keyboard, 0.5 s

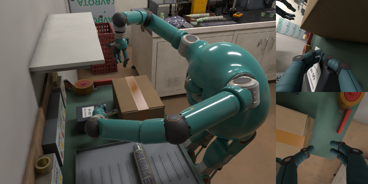R -93 530 1082, 0 100 1, -57 -1 82, 42, tips 0 -30 145, 12 29 147, -12 29 147. L -165 647 793, -1 43 90, 38 84 -39, 0, tips 0 3 144, 12 -6 146, -12 -12 146. Base. Camera 727, 0 56 83, 100 0 0

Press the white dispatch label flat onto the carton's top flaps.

R> d9 r5 s13 k4 q15 j2 L> d6 r47 w1 j1 thumb 0 6 5 index 0 -4 2 middle 0 -6 3
